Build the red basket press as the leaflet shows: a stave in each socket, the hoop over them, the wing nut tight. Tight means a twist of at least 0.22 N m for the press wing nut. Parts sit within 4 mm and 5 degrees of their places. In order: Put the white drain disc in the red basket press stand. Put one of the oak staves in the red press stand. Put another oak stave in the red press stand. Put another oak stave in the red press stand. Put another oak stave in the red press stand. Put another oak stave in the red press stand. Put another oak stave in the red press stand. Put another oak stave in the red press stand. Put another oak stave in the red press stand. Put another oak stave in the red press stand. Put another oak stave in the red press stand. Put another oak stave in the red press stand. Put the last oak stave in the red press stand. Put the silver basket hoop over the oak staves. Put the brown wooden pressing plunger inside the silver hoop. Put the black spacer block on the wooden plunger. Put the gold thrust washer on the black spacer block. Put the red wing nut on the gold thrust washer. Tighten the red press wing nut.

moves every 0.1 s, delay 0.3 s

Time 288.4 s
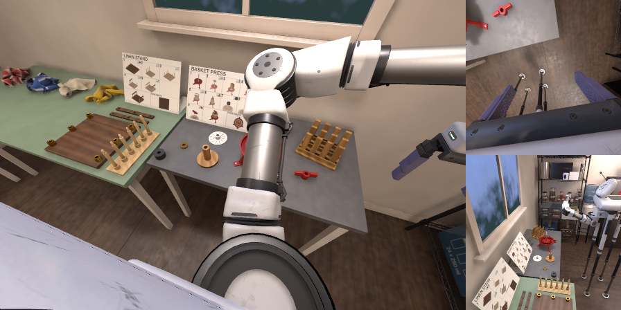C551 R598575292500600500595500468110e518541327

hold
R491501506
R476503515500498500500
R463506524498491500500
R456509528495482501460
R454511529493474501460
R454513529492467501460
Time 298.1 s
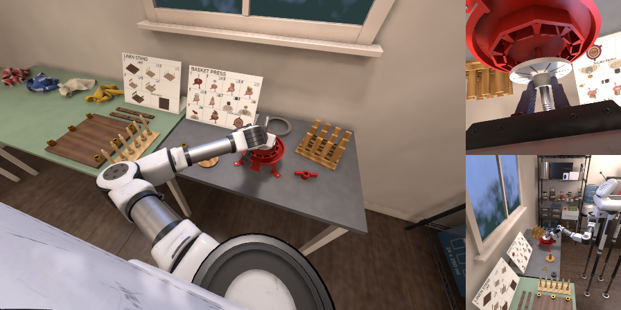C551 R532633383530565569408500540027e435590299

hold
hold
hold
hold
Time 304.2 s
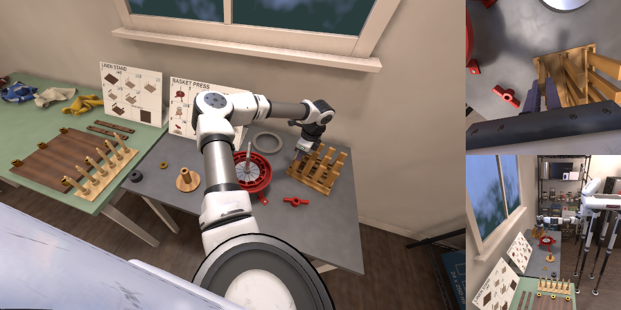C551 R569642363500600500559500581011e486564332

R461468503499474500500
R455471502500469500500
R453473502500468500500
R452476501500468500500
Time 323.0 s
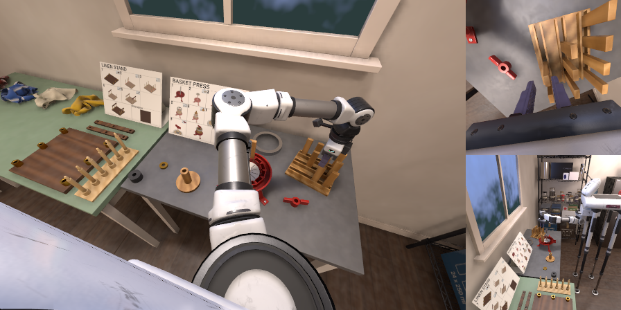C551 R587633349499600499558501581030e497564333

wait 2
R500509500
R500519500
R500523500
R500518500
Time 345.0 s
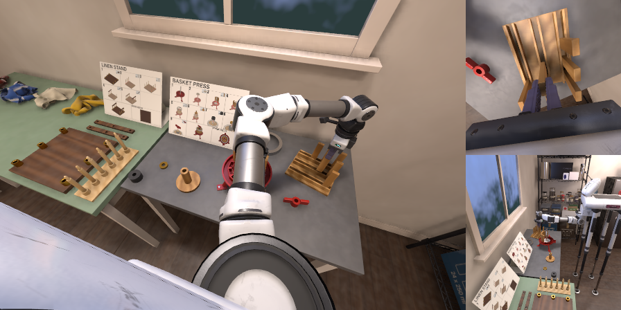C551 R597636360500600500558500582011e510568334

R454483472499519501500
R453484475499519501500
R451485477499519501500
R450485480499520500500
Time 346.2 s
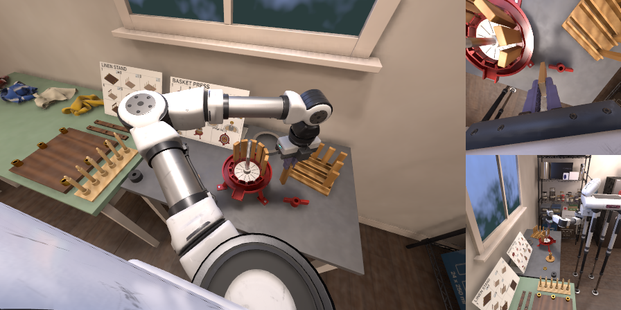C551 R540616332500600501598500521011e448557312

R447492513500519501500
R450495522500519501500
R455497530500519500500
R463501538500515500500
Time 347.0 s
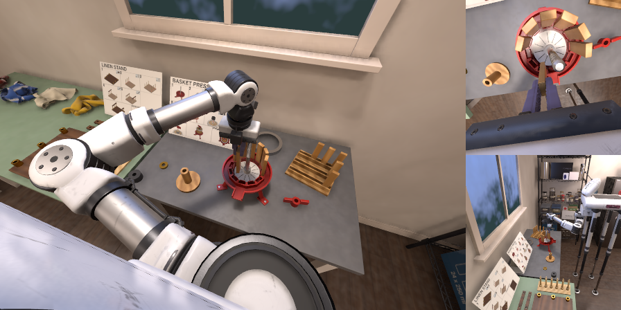C551 R502611344501600500596499472011e429564291

R500504504501500500500
hold
hold
R500504499
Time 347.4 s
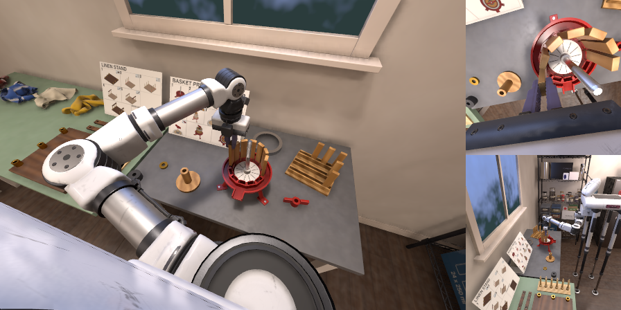C551 R497615353500600499595500468011e430566293

R500509499
R500512499
R500512500
R500513500
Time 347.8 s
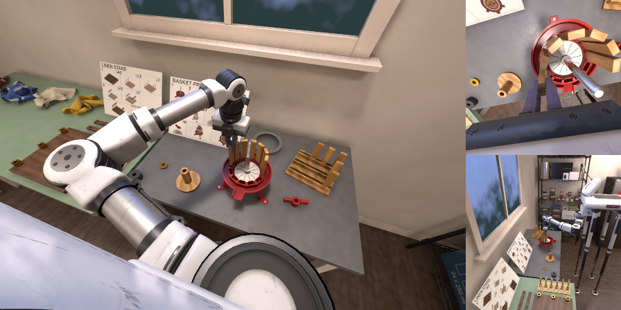C551 R497615354500600500595500468011e430567293

R500514500500500500515
R500510500
hold
hold
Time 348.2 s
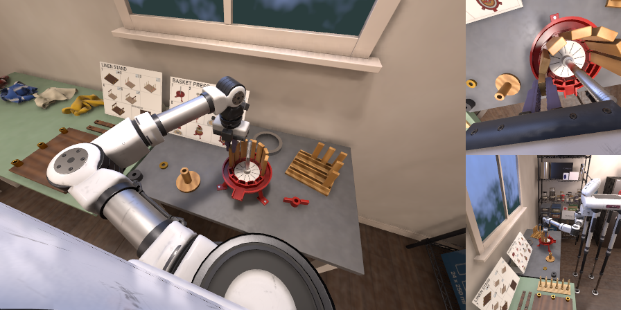C551 R497621353500600500595500468011e430569293

hold
hold
R500497501
R501486503
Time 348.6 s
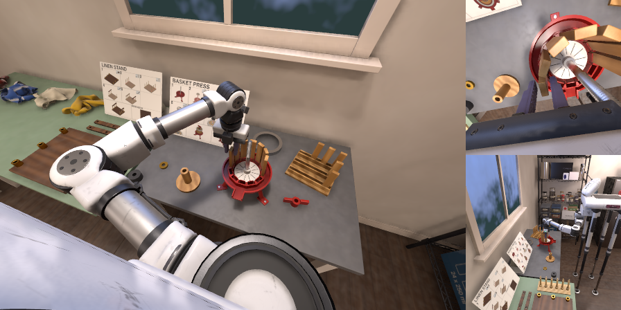C551 R497623353500600500595500468026e430571293

R504476506
R515474515500496500500
R529480522500492500500
R544488522500486500500
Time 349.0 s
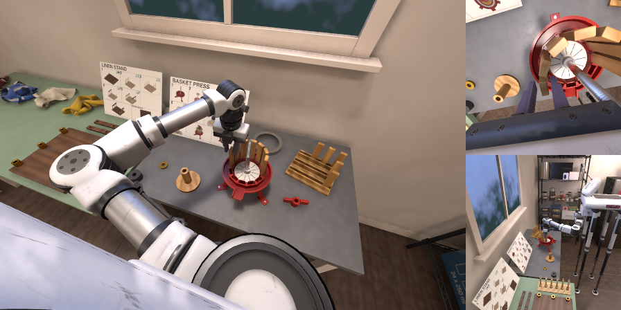C551 R497620354500600500595500468026e431568294

R553495514500481500504
R557499505500479500500
R558502499501478500500
R557504494501478500500
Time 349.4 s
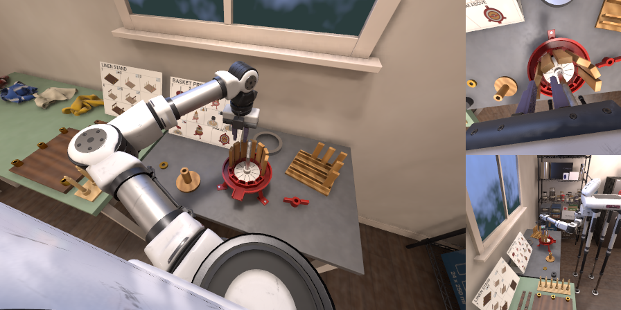C551 R508613361500600500598500479026e438564304

R557506490500478500500e536500525
R556508487500479499500
R556510486500478499500
R555510484500478500500
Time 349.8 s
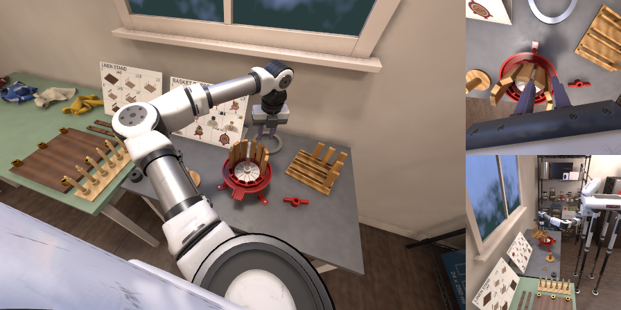C551 R534613361499600500599501513030e457561319

R554510483500478500500
R554512482500479500500
R553514482500478499500
R553515482500478499500
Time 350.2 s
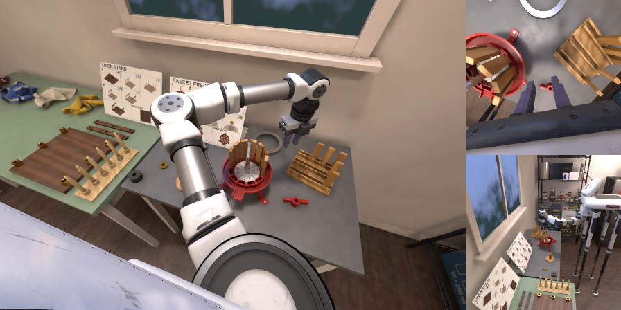C551 R554617357500600500592500539030e469561326

R552517482501479499500
R551520482501480500500
R548522482500483500500
R537524486500490500500
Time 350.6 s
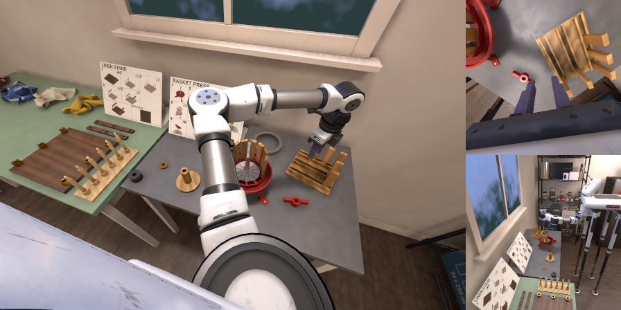C551 R576622349500600500576500565030e487562332

R525522491500496499500
R512515496
hold
hold
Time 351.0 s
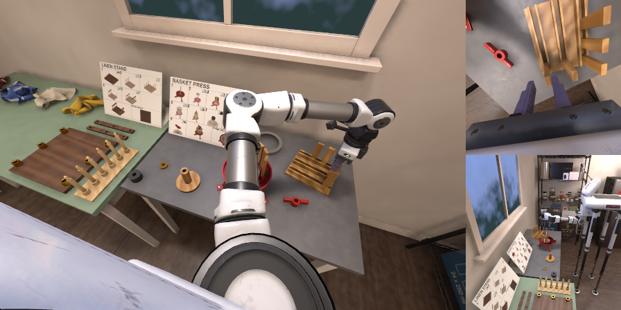C551 R595631343499600500559501581030e506565334

hold
hold
R500509501
R500519501
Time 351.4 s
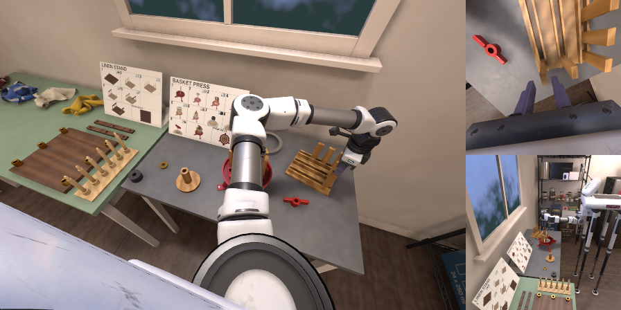C551 R598635342500600500558500581030e508568334

R500523500
R500519500500499500500
R500511500
hold
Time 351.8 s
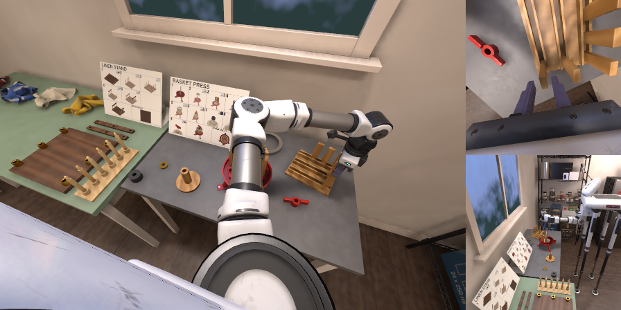C551 R598640342500600500558500581030e509569334

hold
R500500500500500500470
hold
hold
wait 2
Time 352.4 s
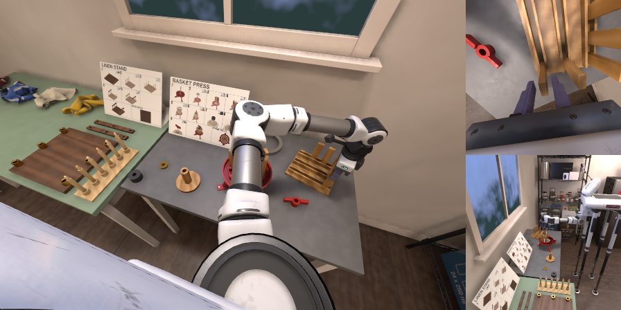C551 R598644342500600500557500582030e509572334

hold
R500497500
R500486500
R498475500
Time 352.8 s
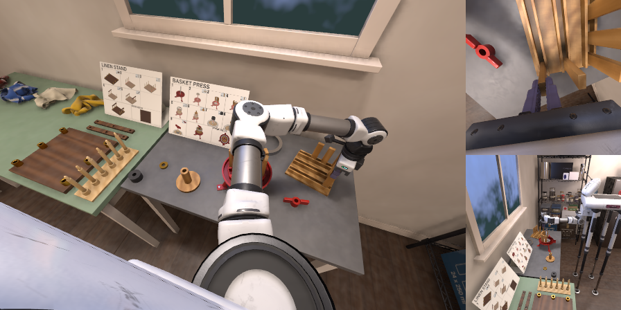C551 R598644342500600500557500582011e509572334

R490471496
R479474492500502500500
R466476487500506500500
R457476485500510500500
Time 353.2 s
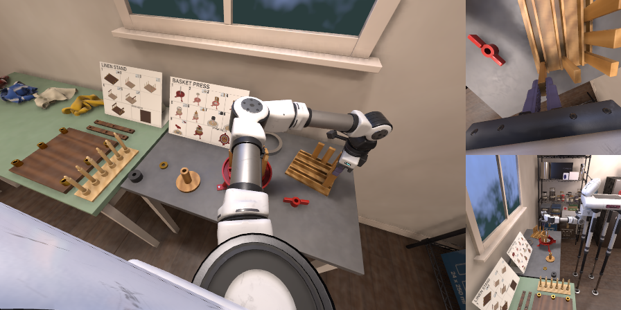C551 R598637342500600500557500582011e508569334

R451478484499512501500
R449480485499512501500e450492490
R448482486499512501500
R448483488500513500500
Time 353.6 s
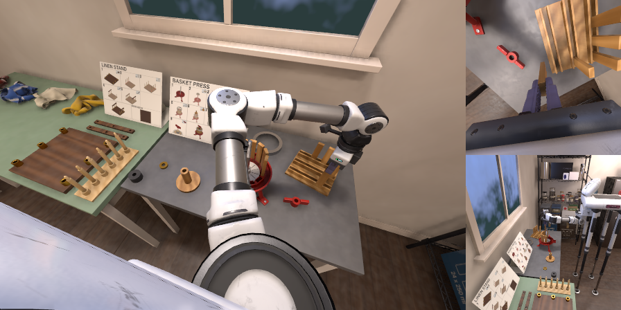C551 R584627336501600501565499576011e495563333

R447484490500513500500
R446485492499513500500
R446486494499512501500
R445488497499512501500
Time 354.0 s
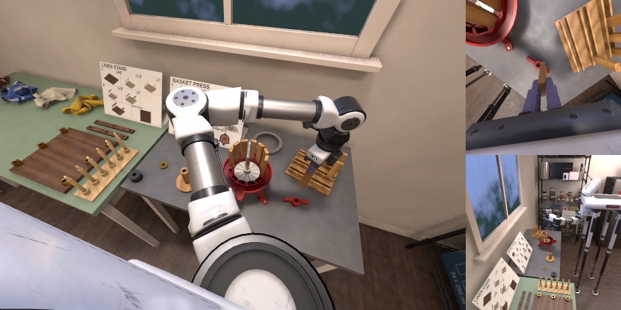C551 R562620331501600501578499563011e474560327

R445489500500513501500
R445490503500513500500
R445492507500513500500
R445494512500512501500
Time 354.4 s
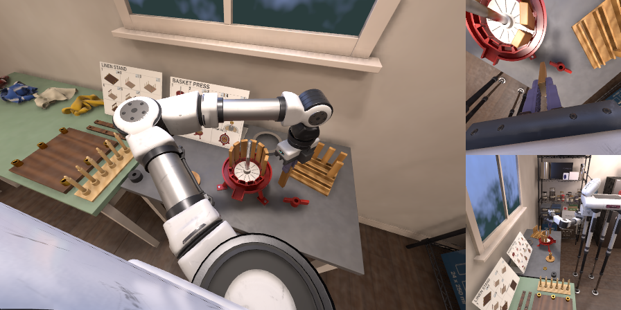C551 R540614329500600500587500549011e453559316

R447496518500512501500
R449498522500512501500
R453501527500510500500
R459504530500507500500
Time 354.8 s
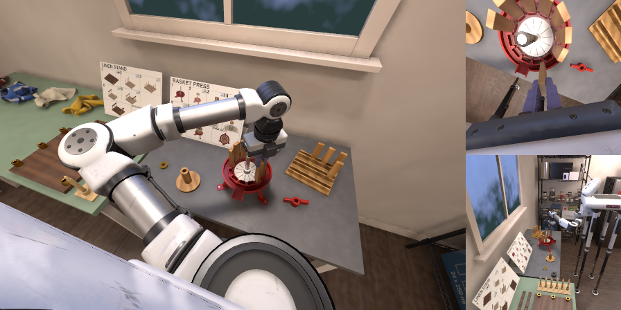C551 R518611332500600501595500532011e436562300

R471510525
R483513516
R493510507
hold
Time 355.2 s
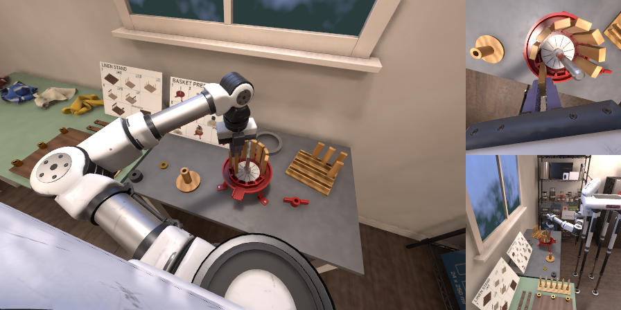C551 R498612343501600500598499520011e427568289

hold
R500500500
R500501500
R500505500
R500509500
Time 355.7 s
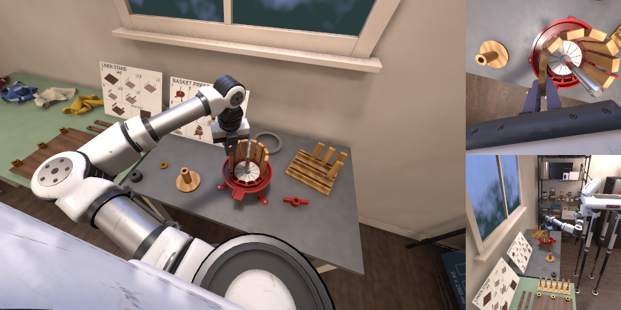C551 R496615345500600500598500520011e427569288

R500512500
R500512500
R500513500
R500514499500500500515
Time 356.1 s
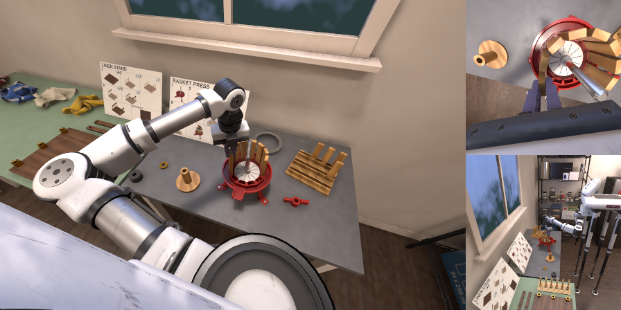C551 R496617345500600500598500520011e427570288

R500509500
R500504500
hold
hold
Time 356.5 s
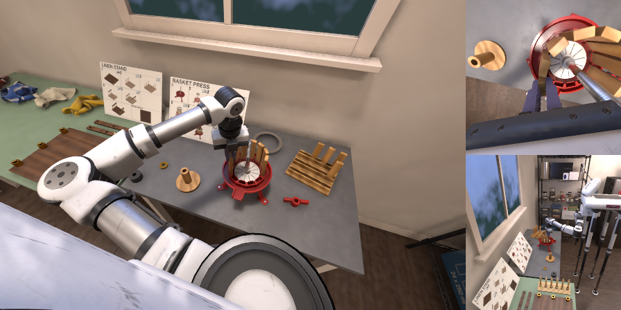C551 R496623345500600500598500520011e426572288

hold
R500497500
R500486502e501498502
R501475506e504492506
R511474518500498500500e513484519
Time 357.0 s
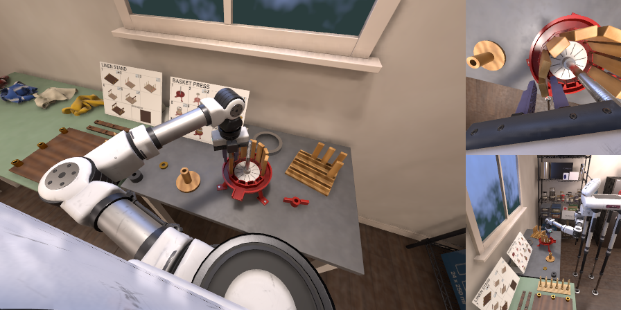C551 R496623345500600500598500520026e426573288

R523479529500495501504e522485532
R538487531500492501500e531487541
R549496524500489500500
R556502517501487500500
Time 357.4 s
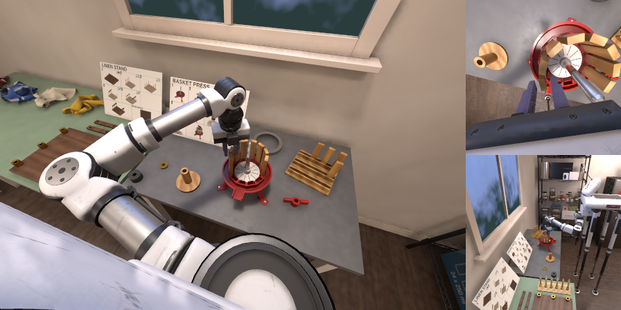C551 R498616348500600500598500521026e428570291

R558504512501487500500
R558506509500487500500
R558508507500487500500
R558509506501487500500
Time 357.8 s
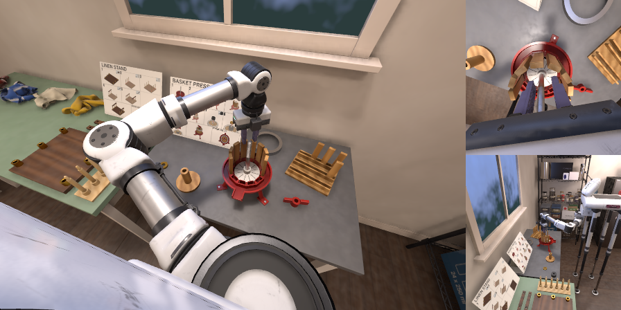C551 R516612359500600500594500535030e442566308

R558511505501488499500
R558512505501488499500
R557513506500487500500
R557514508500487500500
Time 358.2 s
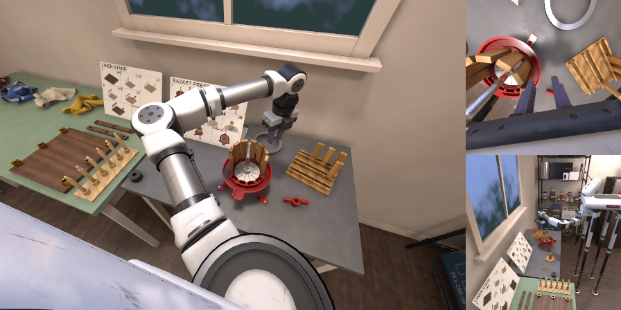C551 R540616362499600500586501552030e460565321

R557515509501488499500
R556517512501488499500
R554519515501488500500
R551521521501488500500
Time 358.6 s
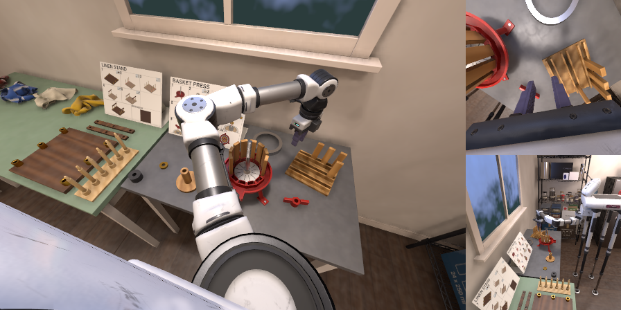C551 R566622365499600499573501568030e486567332

R545522526501490499500
R534520527501494499500
R522516524
R510509516
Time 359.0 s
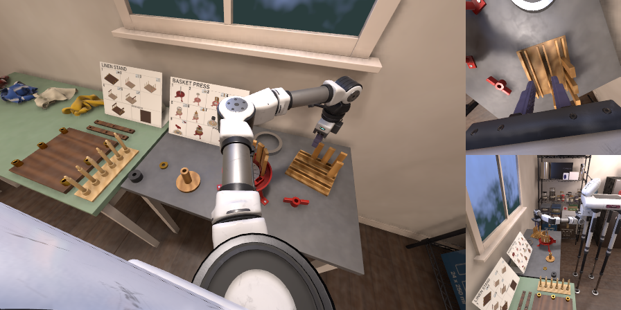C551 R586628371499600500562501578030e503570334

hold
hold
hold
R500500500500500500500
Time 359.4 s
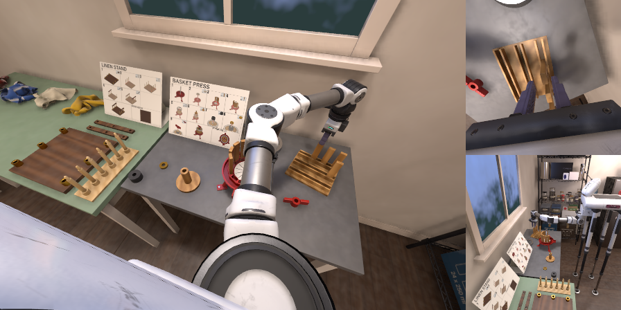C551 R596635380500600500558500582030e519574334

hold
R500505500
R500514500
R501521499
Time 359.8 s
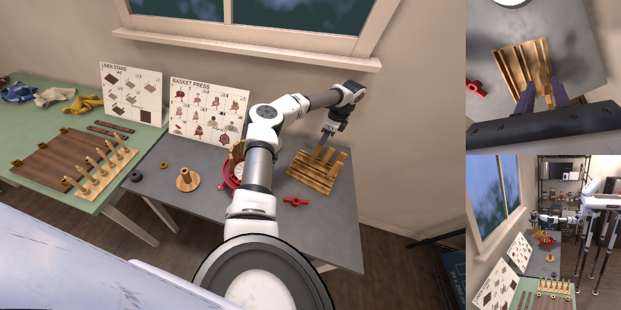C551 R596635380500600500558500581030e518574334

R501521499
R500515499
R500507500
hold
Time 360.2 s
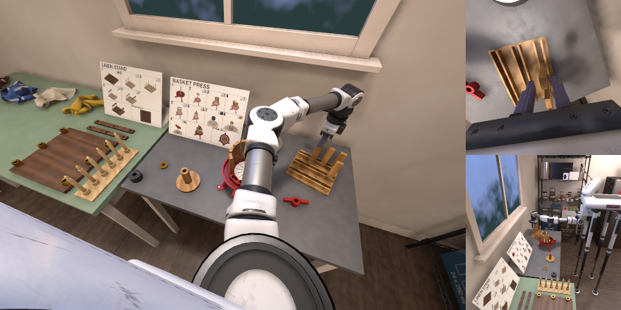C551 R596640380500600500558500581030e519576334

hold
R500500500500500500470
hold
hold
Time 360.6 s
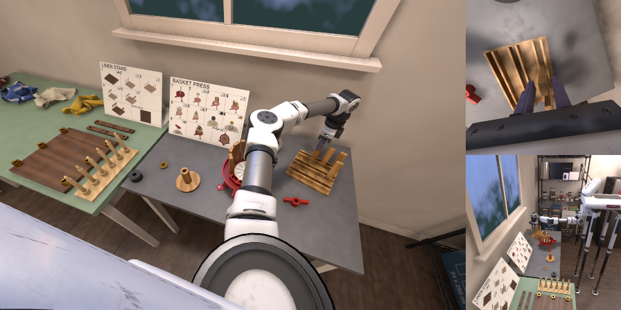C551 R596644380500600500558500581030e519578334

hold
hold
hold
R500492499
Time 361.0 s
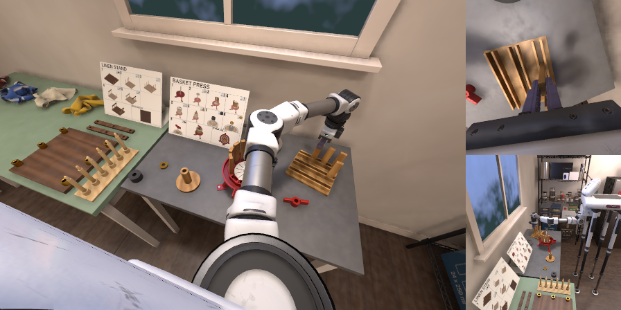C551 R596644380500600500558500581011e519578334

R499479497
R494473487
R486477472499501500500
R479483460499502500500
R473483455499503500500e455492501
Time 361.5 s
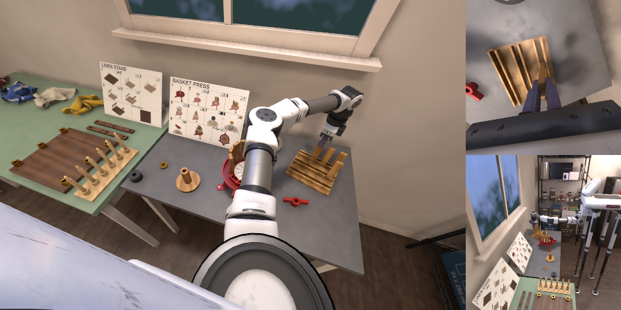C551 R596638379500600501558499581011e518576334

R468482455499503500500
R464481458499503500500
R461481461499504500500
R458481464499504501500
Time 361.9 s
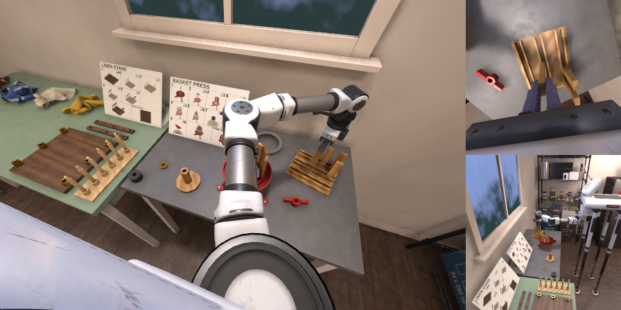C551 R587631363500600501561499580011e504571334

R456480467499504501500
R453481470499503501500
R451482474499503500500
R449484478499504500500
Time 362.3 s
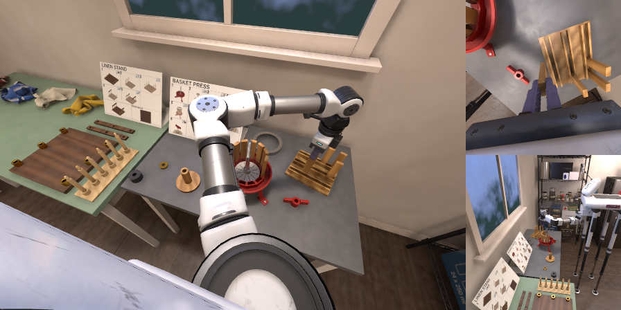C551 R571623348500600501565499576011e484567332

R448485481499504500500e451498474
R446486485499504501500e451502471
R444489489499503501500e452503467
R443491494499503500500
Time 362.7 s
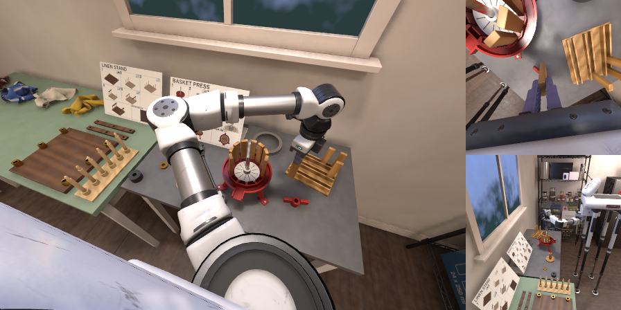C551 R552616338501600501569499573011e465563324

R443494498499504500500
R443496502499504500500
R444500506500503501500
R445502510500502501500
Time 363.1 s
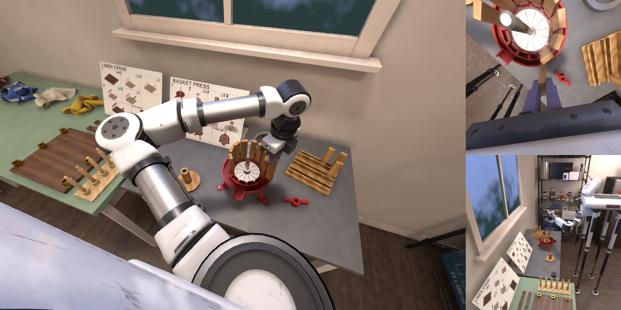C551 R529611334501600500572499570011e445564310

R454506510
R469512508500501500500
R484512505
R494507502
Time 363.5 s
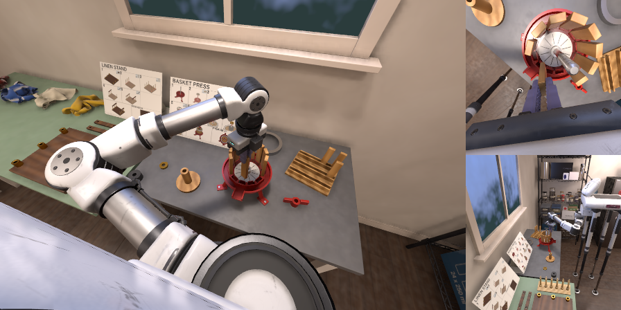C551 R506611336500600500575500567011e430568293

hold
hold
hold
R500504500
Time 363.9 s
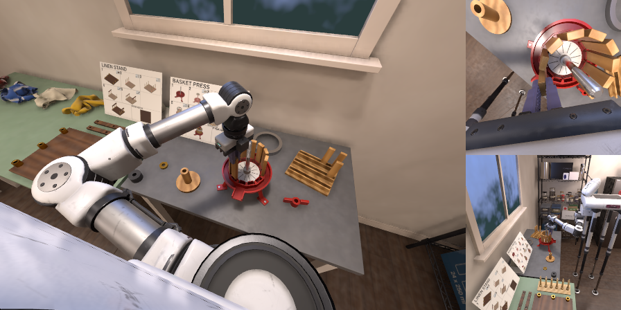C551 R500615337500600500575500566011e426571287

R500509500
R500512500
R500512500
R500513500
R500513500500500500515
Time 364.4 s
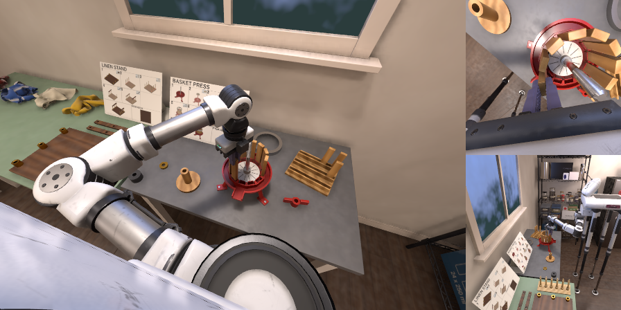C551 R500618338500600500575500566011e426572287

R500509499
hold
hold
hold
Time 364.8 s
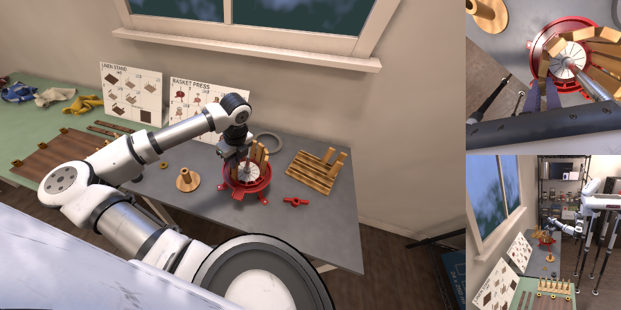C551 R500623338500600500575500566011e426574287

hold
R500498500
R501487500
R505476498
